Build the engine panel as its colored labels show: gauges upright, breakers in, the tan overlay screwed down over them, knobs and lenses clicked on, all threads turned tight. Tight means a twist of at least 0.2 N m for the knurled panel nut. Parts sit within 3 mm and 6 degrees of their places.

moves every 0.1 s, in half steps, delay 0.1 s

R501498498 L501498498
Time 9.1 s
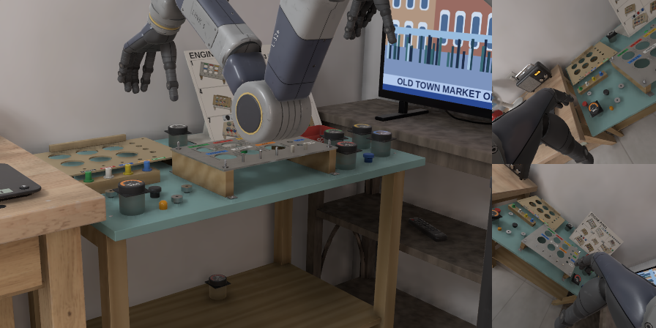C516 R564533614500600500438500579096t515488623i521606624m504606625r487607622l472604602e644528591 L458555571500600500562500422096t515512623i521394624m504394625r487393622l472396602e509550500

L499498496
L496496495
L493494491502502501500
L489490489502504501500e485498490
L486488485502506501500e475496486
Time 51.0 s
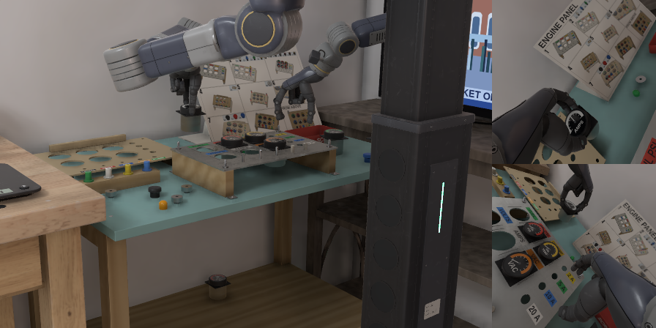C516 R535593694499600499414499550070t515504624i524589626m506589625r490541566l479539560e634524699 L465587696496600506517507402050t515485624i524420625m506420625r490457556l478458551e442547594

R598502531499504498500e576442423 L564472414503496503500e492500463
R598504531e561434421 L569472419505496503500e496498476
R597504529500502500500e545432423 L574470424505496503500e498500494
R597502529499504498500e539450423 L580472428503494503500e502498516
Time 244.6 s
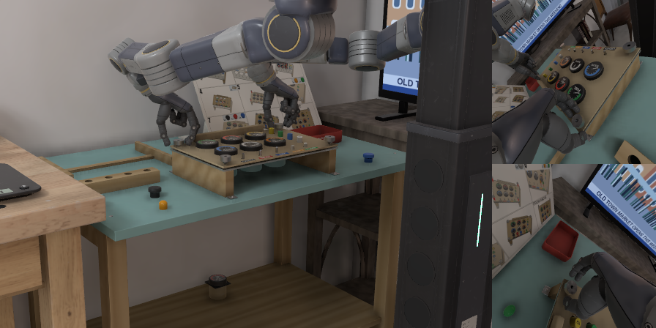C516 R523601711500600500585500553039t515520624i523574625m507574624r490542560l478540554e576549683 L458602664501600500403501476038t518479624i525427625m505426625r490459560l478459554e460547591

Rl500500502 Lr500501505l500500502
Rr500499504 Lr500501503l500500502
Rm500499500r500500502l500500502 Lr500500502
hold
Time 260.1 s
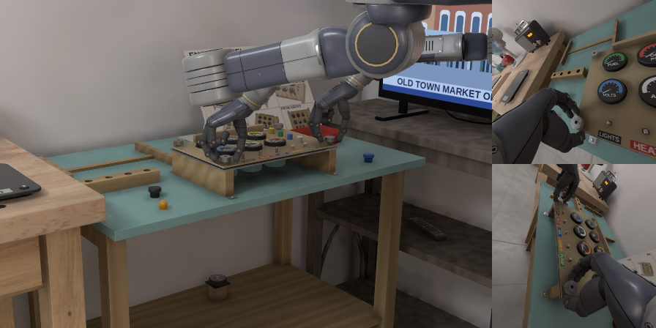C516 R553601670500600500401500484033t514523624i524570626m507570625r490540566l479539560e652541651 L489600622500600500599500485032t515477624i524429625m506430625r490460566l478461560e486545543

R501500498500402500500 L500500500501404502500
R499500498502398499500e385482505 L501500498500400500500e555506578
R499498496502404499500t501505500i500494500m500495500 L501500496500406500500t500495500i500504500m500504500
R501496496502418499500 L499496496501420502500e543486557
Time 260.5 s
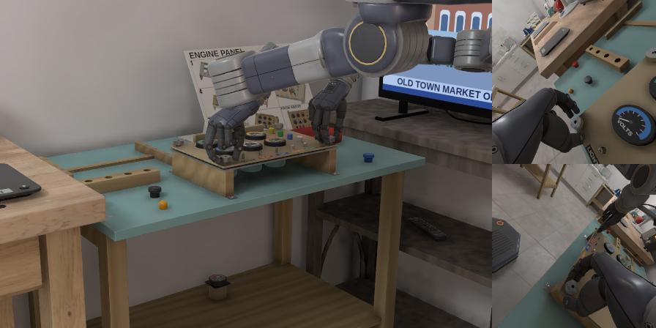C516 R553601670500600500438500422032t514523624i524570626m507570625r490540566l479539560e633545651 L489601623500600500583500556032t515477624i524429625m506430625r490460566l478461560e496548559

R501496498502442499500t500505500i500493500m500495500 L501498496500444500500t500495500i500504500m500504500e526472541
R501498498500472500500t500499500i500493500m500494500 L501496498500474500500t500495500i500504500m500504500
R503498497i500493500m500494500 Lt500496500i500504500m500504500
R503498497i500498500m500494500 Lt500501500i500504500m500504500
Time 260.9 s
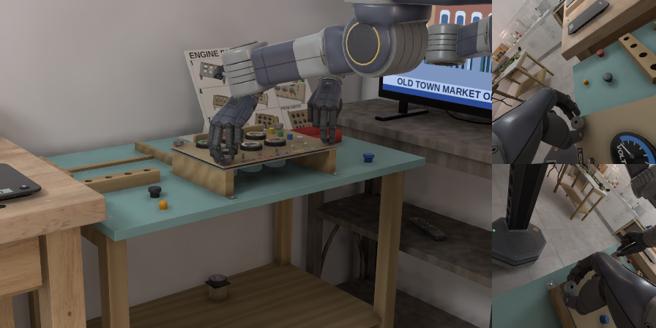C516 R553601670499600499469499405022t515526624i524562626m507563626r490540566l479539560e616541649 L489601623500600500559500580021t515471625i524435625m506435625r490460566l478461560e502544568

Rt500502500i500497499m500499500 Li499499500m500505500
Rt501509499i499494498m499497498r500500499l500500499 Lt500492498i499502499m500502499
Rt501516496i499490496m499494496r500500497l501500497 Lt501484496i499505498m500504497r500500497l501500498
Rt501514497i498491497 L499502498i499506498m500505497
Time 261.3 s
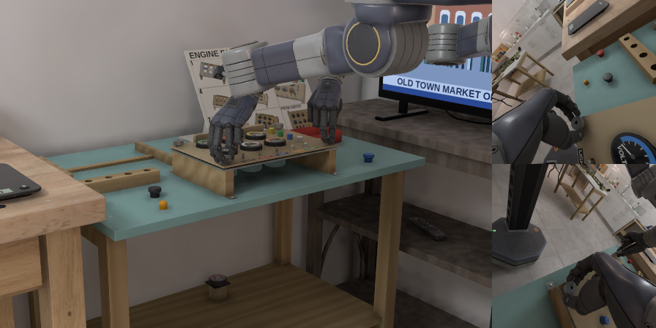C516 R553601670500600499468499405019t515527625i524561626m506561625r490540565l479539559e616541649 L489600622500600500560500580019t515471624i524436625m506438625r490460566l478461559e502544568

Rt501513496i498490497m500494497r500500497l501501497 Li499506499r500500497l501500497
Rt502514496m500493497r500500497l501500497 Lr500500497
Rt502516495i498488496m500492497 Lt501484495i499507498m500506497r500500497l501500498
Rt502517495r500500497l500500498 L499500498t502482494m500507497r500500497l500500498
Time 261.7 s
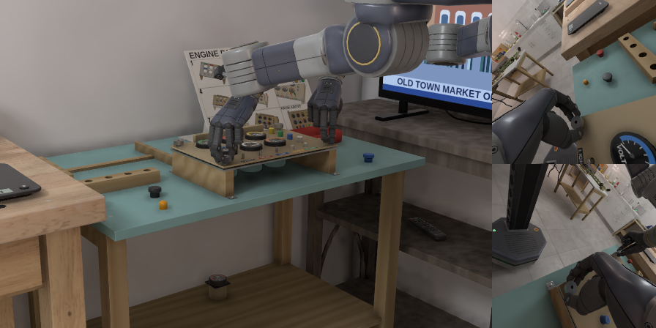C516 R553601670500600500468499405018t514528624i524560626m506560625r490540561l479539555e616541649 L489601623500600500560500580018t515470624i523436625m506438624r490460562l479461556e502544568

R501498498502504499500l500500498 L499500498500502500500t502481494i499508498r500500497l500500498
R503498497502526499500r500501497l500500498 L499500498500526500500t502482494i499508498l500500498
R504498499500554500500e570514514 L499500498500554500500r500499498l500499498
R504498499500578500500t504517495l500501498 L499500498500578500500
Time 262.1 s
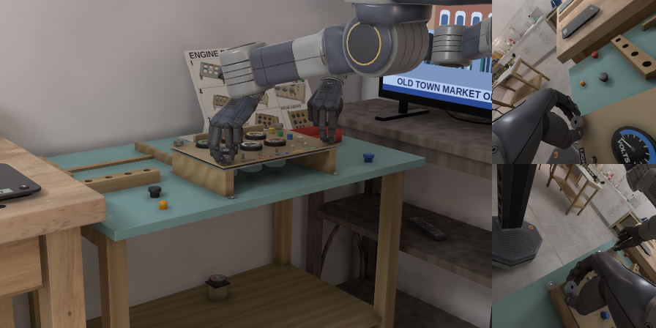C516 R553601670500600500461500408017t514528624i524560626m507560625r491540559l479539553e620542650 L489601623500600500566500575017t515469624i524436625m506438624r490460559l479460554e501544566

R502500499500594500500m499491496r499501499l500501499e611520505 L498500499500594500500e450488439
R502498499500600500500 L499500498502600499500r499499499l500499498
R504498499500600500500 L499500498502598499500e450482424
R503498497501590502500r500501499l500501499 L499500498500590500500
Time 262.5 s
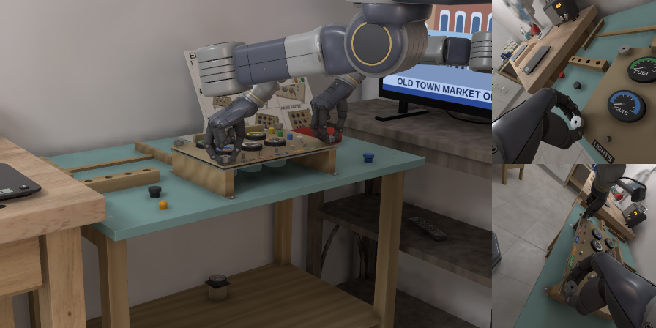C516 R553601670501600500408501460017t513528624i524560626m506561625r490541557l479540552e642545651 L489601622500600500600500509017t515469624i524437625m506438624r490459557l478459552e490543554

R503498497501580502500e549472499 L499500498501580502500r500499499
R503498497500574500500 L499500498500572500500e475488438
R503498497500570500500e517474502 L499500498500570500500
R505498496500568500500 L500500500502568499500
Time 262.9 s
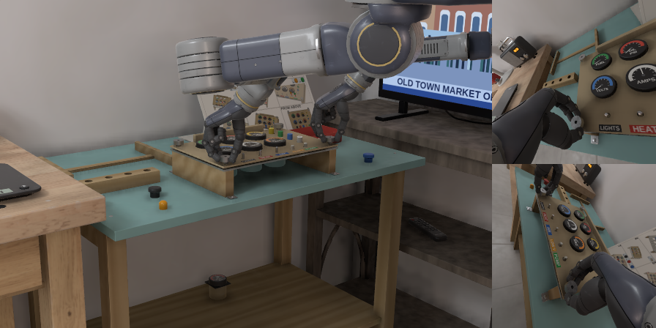C516 R553601670500600500402500519017t514529624i524560626m506561625r490542556l478541551e654540651 L489601622500600499588500452017t515470624i524437625m507438624r490458556l478459551e483539539

R505498495500568500500 L500500500502568499500e487490445
R503500495499570498500t505515496i497486495r500501500l500501500 L502500499500572500500
R503498495500576500500 L501500498500576500500e490470457
R503498495500578500500 L501500498501576498500
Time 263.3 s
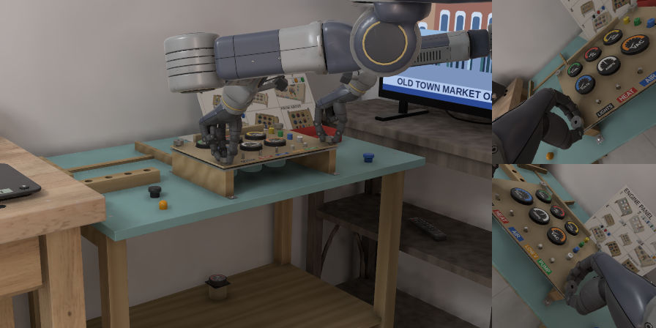C516 R553601671500600500425500566017t514529624i524561626m506561625r490543556l478542551e652538651 L489601622500600499550499414017t515470624i524437625m506438624r490458556l478459551e480536526

R503498495500572500500 L501500498502570499500e496484478
R502498493500566500500 L501500498502564499500
R502498493500564500500 L502500499500562500500
R502498493499564498500e434508500 L502500499500566500500i498509497m499506498r500499499
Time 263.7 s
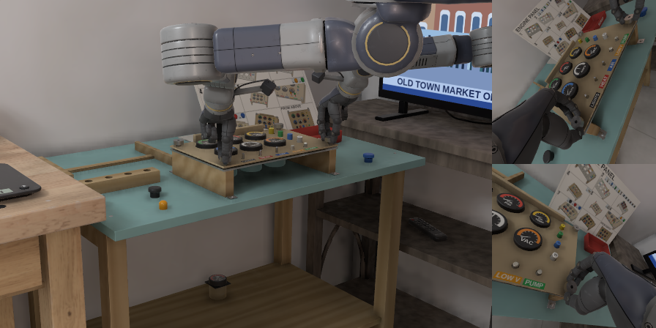C516 R553601671499600500469500595017t515529624i524561626m506561625r490543556l478542551e642542652 L489601622500600500501500400017t516469624i524437625m507438624r490458556l478459551e478532520

R502498493499566498500 L504498499500568500500
R500498494499570498500 L504498499500570500500e517568531
R500498494500580500500t502516495m500493497 L502500499500582500500
R500498494500592500500e411510479 L501500498500594500500
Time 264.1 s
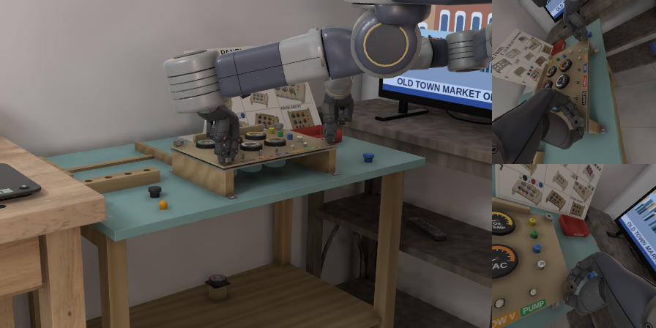C516 R553601671500600500521500598017t516528624i524561626m506560625r490543556l478542551e628545651 L489601623500600500450500413017t516469624i523436625m505439624r490457556l478459551e480543523

R500498494498600501500 L503500497500600500500
R500498494499602498500t501514496i498488496m500494498 L503500497500602500500t500485496i499508498m500504499
R500498494499590498500t501506499i499495499m500497499e421496468 L503500497498590501500t500494498i500503499m500502499
R500498494500574500500t501500500i500501500m500501500e438476478 L503500497498574501500t500501500i500499500m500499500
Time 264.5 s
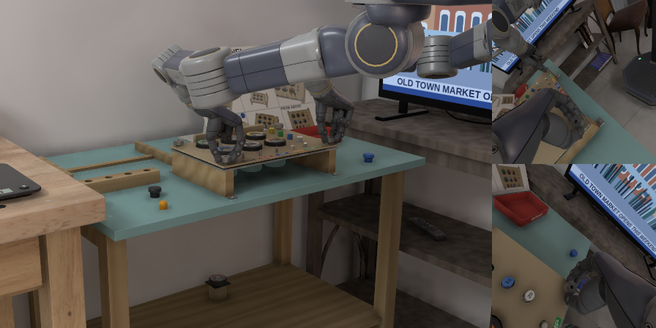C516 R553601671500600500576500565018t515528624i524561626m506560625r490543556l478542551e610548645 L488601623500600501408500462017t517469624i523436625m505438625r490457556l478459551e486544543

R500498494500546500500t501498500i500502500m500502500 L503500497498548501500t500502500i500498500m500498500
Rt501497500i500503500m500503500e484488494 Lt499503500i499497500m500497500
R501498496500480500500t501496500i500504500m500503500 L503500495499480502500t499504500i500496500m500496500
R501498498500448500500t500495500i500509499m500507500r500499502l501498502 L503498495500448500500t499505500i500496500m500494500r500501504l500500502e464510437
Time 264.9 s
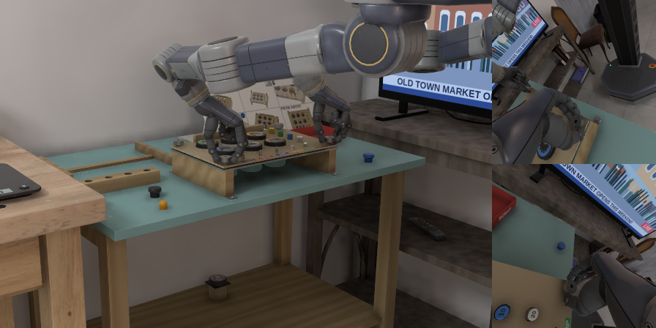C516 R553601670500600500593500536024t516525624i524564626m507564626r490543556l478542551e602544642 L489601623500600500400500495023t517472624i523433625m505435625r490457556l478459551e492541557

R501498498500424500500t500498500i500507499r500498506l500499503 L501498496500424500500t499504500i500498500m501495500l500501503
R502498499501408502500i500504499r500499505l501498506e569488531 L503498497500406500500i500499500r500502507l501502506
R502500499500402500500t500501500r500499503l500500504 L504498499500400500500t499501500l500501504
R504498499500402500500i500499500r500500502l500500502e580482526 L504496499500402500500m500500501r500500503l500500503
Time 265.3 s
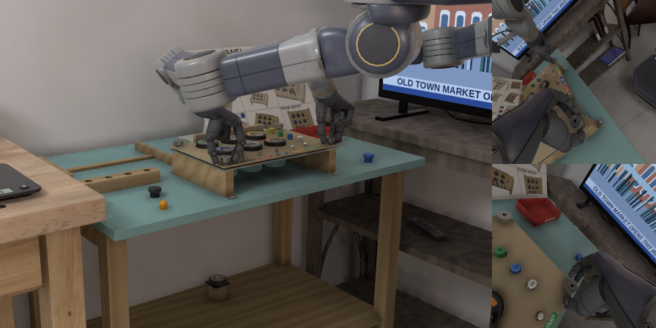C516 R553601670500600500556500583033t515523624i524571625m507570626r490541561l478540556e613543648 L488601622500600499421499438031t516476624i523430625m506430625r490459561l479460555e484545538

R504500499498410501500r500500502l500500502 L504498499502410499500m500500501r500500502l500500502
R504498499498422501500r500500502 L502498499502422499500r500500502e489480451
R501498498500430500500r500500502e567484509 L502498499502428499500l500500502
R499500498500432500500r500500502l500500501 L502498499500430500500r500500502e494476485
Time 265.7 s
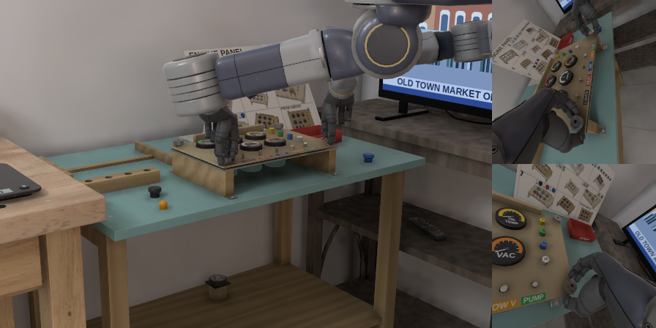C516 R553601670500600500500500600032t516523624i524571625m507570626r490541563l478540558e631539652 L489601622500600500468500405032t515477624i523430625m506430626r490459564l478460558e480544521

R500500500501432502500 L504498499500430500500l501500501
R502498499501432502500r500499501 L502498499500430500500
R504498499498430501500r500499501l501499501e557484497 L502498499500428500500
R502498499498424501500e543462499 L500498500500424500500l500501500
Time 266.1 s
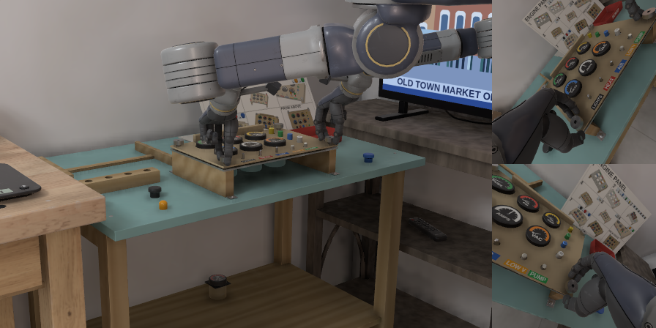C516 R553601670500600500444500583032t516523624i524570625m507570626r490541565l478540559e645537653 L489601622500600499527499404032t515477624i523430625m506430626r490459566l479460559e479539520

R502498499500424500500 L500498500501422502500
R500498500501430502500 L500498500501428502500
R500498500501436502500 L500500500500434500500
R501498502500438500500 L500500500500436500500e516512558
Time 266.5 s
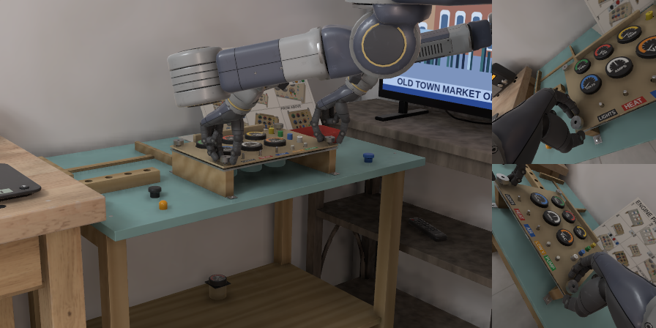C516 R553601670501600500411501546032t516523624i524570625m507570626r490540566l479539560e653531652 L489601622500600500570500428032t515477624i523430625m506430626r490459566l479461559e481542529

R502500499500436500500 L501498498500436500500
R499498496501432502500 L501498498500434500500
R499498496501430502500e469568492 L501500498500432500500e527506567
R501500498500420500500 L502500499500420500500
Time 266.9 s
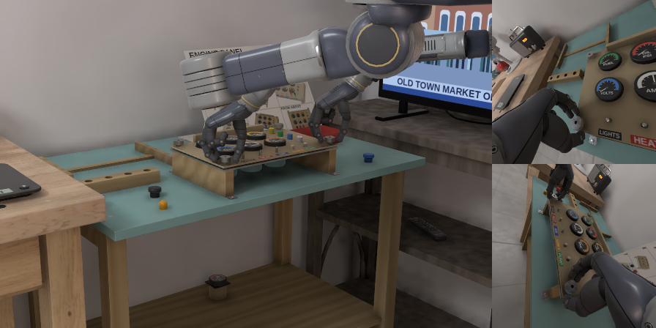C516 R553601670500600500400500492032t516523624i524570625m507570626r490540566l479539560e653539651 L489601622500600500597500477032t515477624i523430625m506430626r490459566l479461559e485545541

R503502497499408498500 L500498500500408500500
R499500498502400499500 L499500498498402501500e553510579
R499498496502398501500t499502500i500497500m500497500 L501500496498402501500t500498500i500502500m500503500
R501496496500410500500t499504500i500495500m500494500 L501498498500412500500t500496500i500504500m500506500
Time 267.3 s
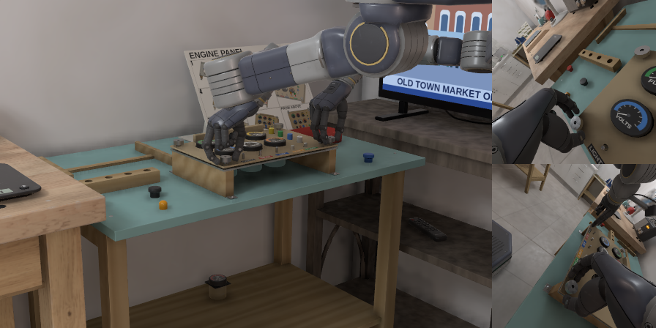C516 R553601670500600500429500429032t516523624i524570625m507570626r490540566l479539560e637545651 L489601623500600500589500546032t515477624i523430625m506430626r490459566l479461559e494548557

R501496498500426500500t500504500i500495500 L501500496500428500500t500496500i500504500e537478550
R503498497502454499500t500504500i500495500m500494500 L501498496501456502500t500496500i500504500m500506500
R503498497t500499500i500495500m500494500 L499496498501484502500t500496500i500504500m500506499
Ri500495500m500494500 L501498498i500504500m500501499
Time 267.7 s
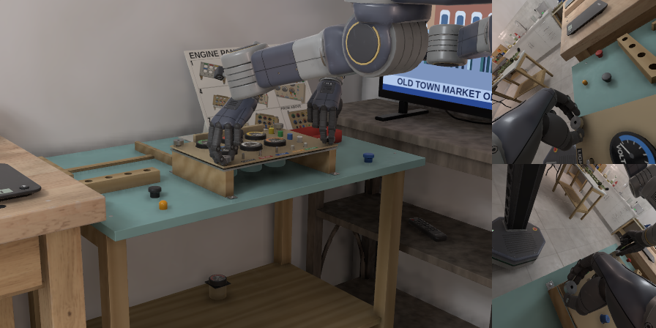C516 R553601670499600500468499405022t515526624i524564626m507563626r490540566l479539560e617541649 L489601623500600500560500580022t515472624i523435625m506436626r490459566l479461559e502545567

Ri500494500m500499499 Lt500501500i500505500
Rt500502500i500499500m500497499 Lt500497499i500501500m500503499
R502500499500522500500t501509498i499496498m499494497r500500499l500500499 L501500498500522500500t500490497i499504498m500507498r500500498l500499498
R502500499500550500500t502516496i498493497m499491496r500500497l500500497e566510513 L501500498500552500500t501486496i499505498m500508497r500500497l501500497e471496471
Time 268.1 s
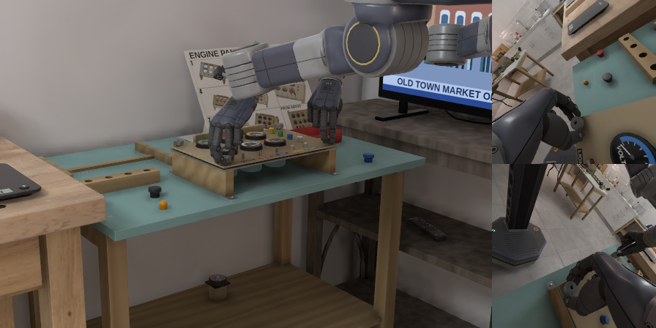C516 R553601670500600500468500405021t515525624i524561626m507561626r490540566l479539560e616541649 L489601622500600500560500580021t516472624i524437626m506436625r490459566l479461559e502545568

R504498499502576499500t502519495i498491497m499490496l501500497 L501498498500576500500l501499497
R504498499502594499500r500500497 L499498498500592500500m500507498r500500497l501499497
R504498499500600500500r500500497l501501497e609518497 L499498498502598499500t500487497r500500497e450484431
R503498497498600501500t503516496i498490497 L499498498502598499500t500485496i499506498m500508497l500500498
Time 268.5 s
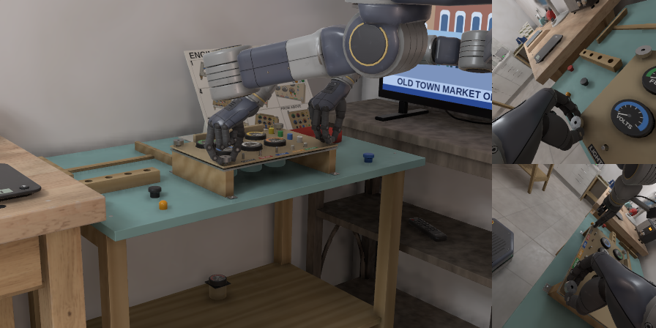C516 R553601670501600501418501442017t514529624i524561626m506560626r490540563l479539556e636545651 L489601623500600500596500529018t516471624i523438625m506438625r490459562l479460555e494545558

R503498497501592502500m500489495r500500497l500500498e573488494 L501498498500590500500t500482495i499507498m499509497r500500497l500500498
R503498497501582502500r500500497l500500498 L501498498500580500500m499509496l500500498
R503498495500576500500 L501498498500574500500t499484495i499506498m500508497r500499497l500499498e472482435
R505498495500570500500e517474502 L499498498500570500500t499483494i499507497m500509496r500499497l500499498
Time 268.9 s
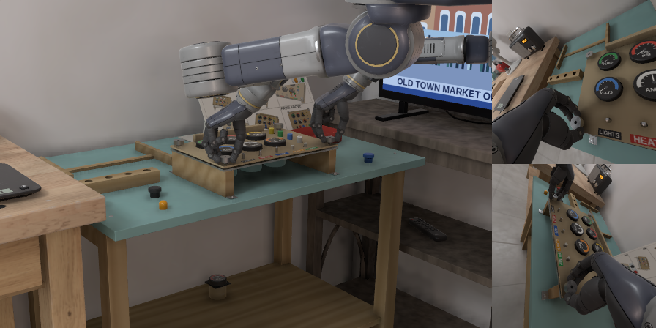C516 R553601671500600500400500506017t514529624i523561626m507560626r491540559l479540553e653543650 L489601622500600500593500463017t517470624i524438625m506438625r490459559l479460553e484541542

R505498495500568500500t503516495r499501498l500501499 L499498498500566500500i499507498
R505500495500568500500 L501498498501566498500r499499498l500499499
R502500493500570500500 L501498498501570498500e490490449
R502498493500576500500i499489496r500501499l500501499 L501498498500574500500e491470459
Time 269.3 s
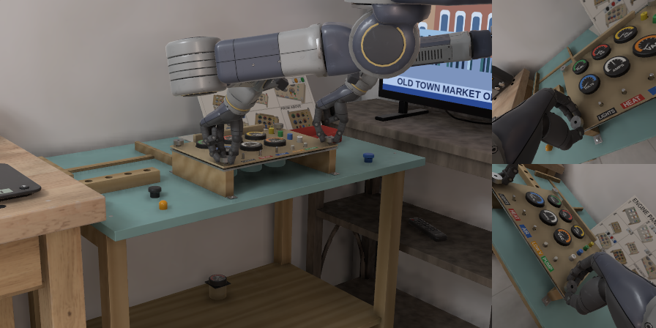C516 R553601671500600500413500549017t514529624i523562626m507561626r490540557l479541552e654538651 L489601622500600500567500426017t516470624i524438625m506438625r490458557l478459551e480538528

R503498495500578500500 L501498498500576500500e493466475
R502498493500572500500 L501498498500570500500
R502498493499566498500r500502499 L501498498502564499500
R500498494499562498500e436510501 L499498498502562499500
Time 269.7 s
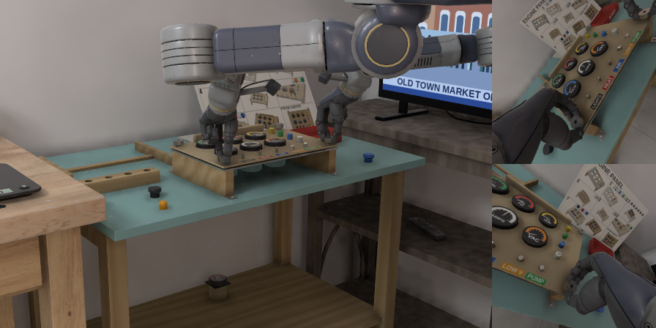C516 R553601671499600500458500591017t514529624i525561626m507561626r490541556l478542551e645542652 L489601622499600499512499401017t516469624i524437625m506438625r490458556l478458551e478532521

R500498494499564498500 L499498498500564500500
R500498494499568498500 L502498499500568500500
R500498494500570500500e425508492 L502498499500572500500e518568535
R500498494500580500500 L501498498500580500500
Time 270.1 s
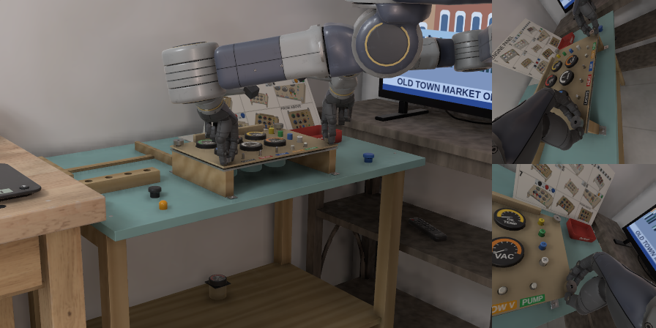C516 R553601671500600500507500600017t514529624i525561626m507561626r490543556l478542551e632545651 L489601623500600500463500407017t516470624i524437625m506438625r490458556l478458551e479539521

R501498496499592498500 L501498498500592500500
R501498496499598498500e405510472 L501500498498600501500t498486496m500508497r500499500
R498496494500600500500t503514496i498492497m499491496 L501498498498602501500t498488497i499506498m500507498
R498496494500590500500t501506499i499497499m500496499e423500467 L501498498500592500500t499495499i499503499m500503499
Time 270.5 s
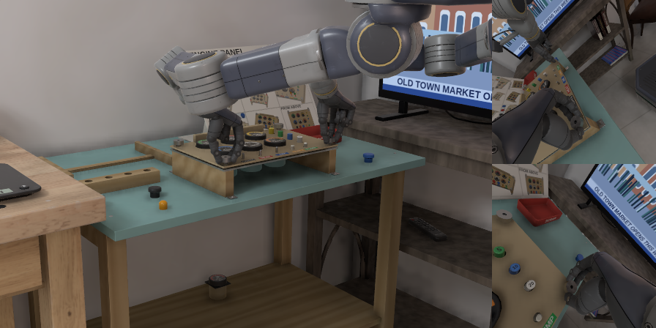C516 R553601671500600500569500572017t514528624i524561625m507560626r490543556l478542551e614547647 L489601623500600500412500453017t516469624i524437625m506438625r490457556l478458551e484546537

R500498494499574498500t500499500i500501500m500501500e437476476 L501498498500574500500t501500500i500499500m500500499r500501500
R501498496500546500500t500498500i500502500m500502500 L501498498499546502500t500502500i500498500m500498500
R499498496t500497500i500503500m500503500 Lt499503500i500497500m500497500
R501498496500482500500t500496500i500504500m500503500 L503500495498482501500t499504500i500497500m500496500
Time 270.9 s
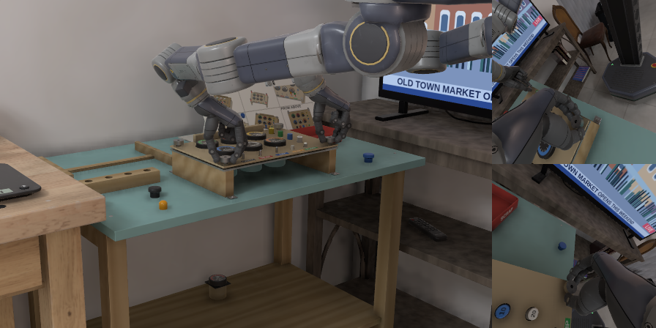C516 R553601670500600500594500534022t514527624i525563626m507563626r490543556l478542551e602545642 L489601623500600501400500497021t517471624i524435625m506436625r490458556l478458551e492541556

R501498496500450500500t501495500i500508500m500509499r500499504l500499501e528496517 L503500495498450501500t499505500i500495500m500494500r500500503l501502502
R501498498500424500500t501498500l501498505 L503498495498424501500r500501504l501503503e460520407
R502498499500406500500i499503500m500505499r500498507l500499504 L503498497500406500500t499502500i500498500m501497500r500501507l501502506
R504498499500402500500m499500500l500499503e577484531 L503498497500400500500l500501505e473518393
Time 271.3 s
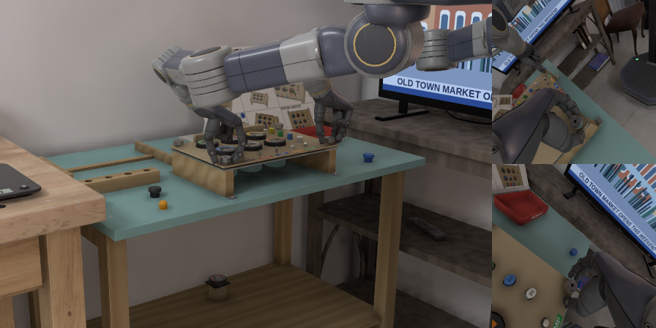C516 R552601670500600500570500571034t515523624i524571626m507571625r490542559l479540554e609544646 L488601622500600499411499455031t516476624i524430625m506430626r490459560l479461553e486544544

R504498499500402500500r500501503l500500502 L504498499502402501500r500500504
R502498499500410500500m500499500r500500502e580482519 L504498499502410501500r500500502l500500502e486492427
R502500499500422500500r500500502l500500502 L504498499502420499500r500500502l500500502
R502498499500428500500r500499502e567484509 L502498499499426498500
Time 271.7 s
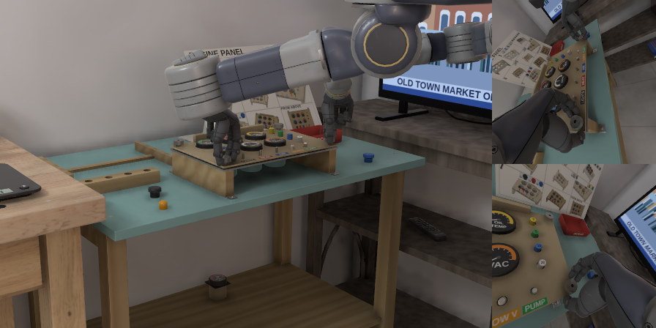C516 R553601670500600500507500600033t515523624i524570626m506571625r490541564l478540557e627540652 L489601622499600500462499407032t515477624i524430625m507429625r490459565l478461558e481545523

R502498499501430502500l500500502 L502498499499428498500e494478485
R502500499499430502500 L502498499500430500500
R501498498498432501500e558488499 L502500499500430500500
R501498498500428500500r500500501 L502498499500428500500
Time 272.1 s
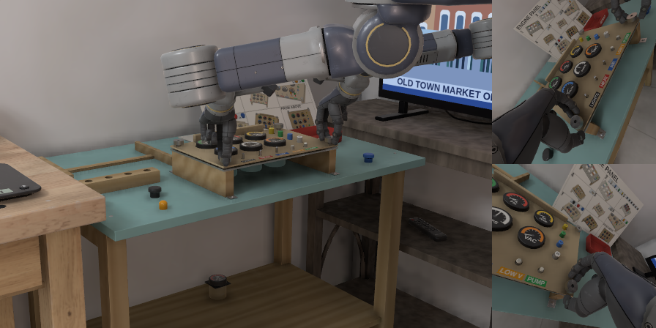C516 R553601670500600500454500589032t515523624i524570626m507570625r490541565l478540559e642538653 L489601622500600499515499401032t515477624i524430625m507429625r490459566l478461559e479540519

R501500498500424500500e545466498 L500498500501422502500
R502500499498426501500l501499501 L501498502502422501500
R501496502499432502500 L500498500502430499500
R501496502501436502500 L500498500500436500500
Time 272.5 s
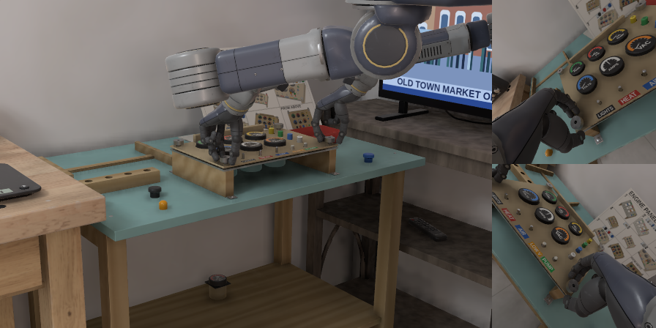C516 R553601670501600499414501551032t515523624i524570626m507570625r490541566l479539559e652531652 L489601622500600500566500425032t515477624i524430625m507429625r490459566l478461559e480542526

R500498500502438499500 L499498498498436501500e517508562
R501500498500434500500 L501500498498434501500
R499498498501432502500 L502500499500432500500
R499498498501428502500e467568493 L502500499500430500500e529508567
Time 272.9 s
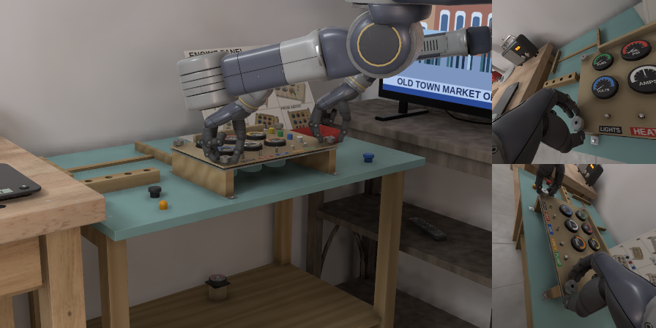C516 R553601670501600500400501504032t515523624i524570626m507570625r490540566l479539560e653536651 L489601622500600500594500466032t515477624i524430625m507429625r490459566l478461559e484545538

R501500496500418500500 L501500498500420500500
R503502495500408500500 L499500498500410500500
R501500498502400499500 L501500498498402501500e553508579
R499498498502398499500t500503500i500496500m500497500 L501498498498400501500t500497500i500503500m500504500
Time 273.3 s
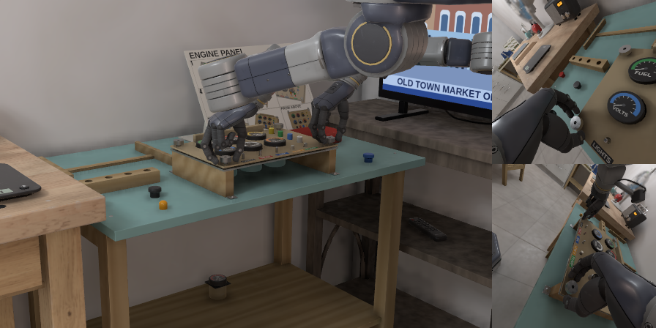C516 R553601670500600500413500451032t515523624i524570626m507570625r490541566l479539560e642546651 L489601623500600501598500520032t515477624i524430625m507429625r490459566l478461559e492548553

R499496498500410500500t500504500i500494500m500495500 L501498498500412500500t500496500i500505500m500505500e548492561
R501496498500428500500t500504500i500494500 L499500496500430500500t500496500i500505500m500505500e534474547
R503498497502458499500t500504500i500494500m500495500 L499496496501460502500t500496500i500505500m500506500
Rt500504500i500494500m500495500 L501496496501486502500t500497500i500505500m500506500
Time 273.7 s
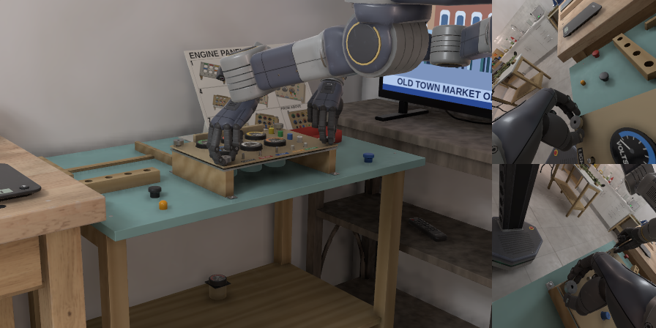C516 R553601670499600499466499406024t515526624i524564626m507566625r490541566l479539560e619542650 L489601623500600500561500579023t515473624i524435625m507434626r490459566l478461559e502546567

R503498497t500499500i500494500m500495500 Lt500497500i500505500m500503500
Ri500499499m500495500 Lt500501500m500500499
R501498498502502499500t501505499i499496499m500499500r500500499 L501500498500504500500t500494499i499503499m499505498
R502500499502526499500t501514497i499494498m499497498r500500497l500501498 L501500498500526500500t500487497i498505498m499508497r500500497l501499498
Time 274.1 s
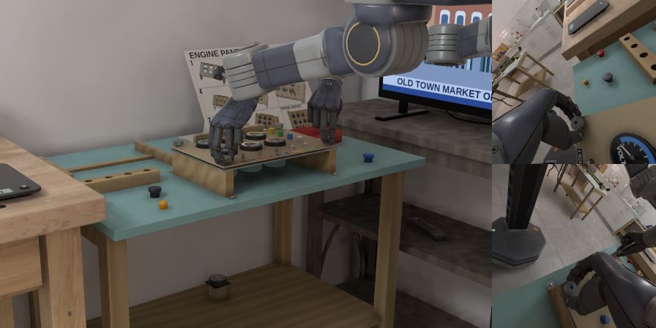C516 R553601670500600500468500405021t515525624i524561626m507561626r490541566l479539560e616541649 L489601622500600500559500580020t516473625i524438626m507436626r490459566l478461559e502546568

R504500499500554500500t502520495i498490497m499493496l501500497e568512512 L502500499500554500500t500489497i499504498m500507498e471494471
R503498497500578500500t502519495i498489496m499492496r500500497l501500497 L502498499500578500500t500488497i499505498r500500497l501499497
R503498497500594500500i498488496m500491496r500500497l501500497 L501498498500594500500t500488496i499506498r500500497
R503498497500600500500t504518495e605516498 L499498498500600500500t500487496m500507497l500500498e448486431
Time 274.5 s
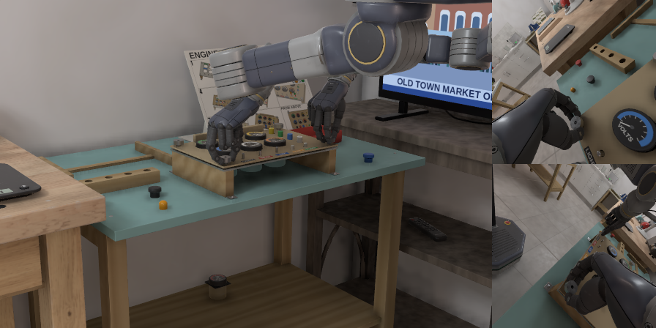C516 R553601670500600500436501423017t513529624i524561626m506561625r490540563l479539557e630544651 L489601623500600500585500553018t516470624i524438625m506437626r490459563l479460557e496545561

R501498498500598500500r500500497l500500498 L499498498499598498500t500485495i499507498m499509496r500500497l500500498
R503498497501590502500r499500497l500500498e569486494 L501498498499588498500t499486496m499508497l500500498e458482429
R503498497501580502500 L501498498502578499500t499484495r500499497l500499498
R503498497500574500500t506518495i498488496r500501497l500501498 L501498498502572499500t499483494i499508497m500509496l500499498e474488437
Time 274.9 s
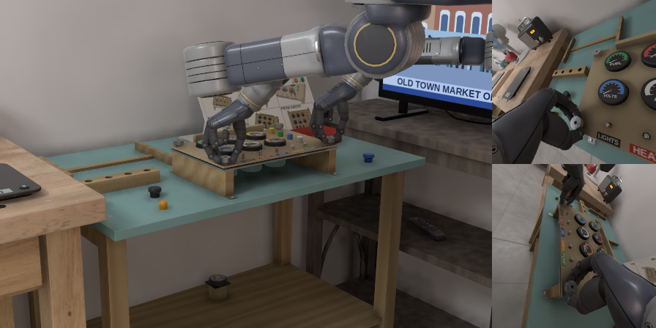C516 R553601670500600500400500493017t513529624i524561626m507561625r490540560l479539554e650544650 L489601623500600499597500475017t516470624i524439625m506438625r490459560l479460554e486541545

R503498495500572500500e513474503 L501498498500568500500r500499497l500499498
R503498495500568500500 L501498498500568500500t499483495l500499498
R503498495500566500500r499501499l500501499 L501498498502566499500r500499498e487490444
R502498493502570499500 L501498498502570499500
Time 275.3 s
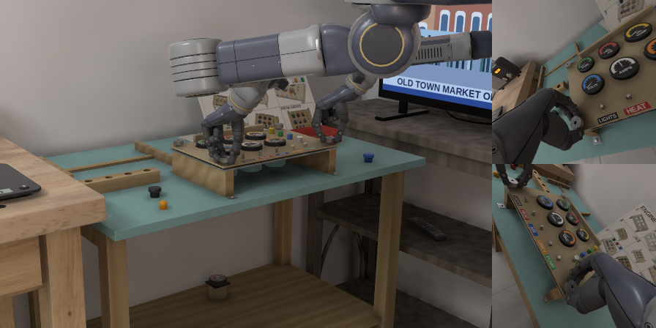C516 R553601671500600499410500544017t513529624i525561626m507562625r490541557l479540552e655539651 L489601623500600499571500430017t516470624i524439625m506438625r490458556l478458552e481539532

R503498495502576499500 L501498496499576498500e489466460
R501498496500578500500i497487495r500501499l500501499 L501498496499576498500
R501498496499572498500 L501498498500568500500
R501498496501564498500e438510502 L499498498500564500500
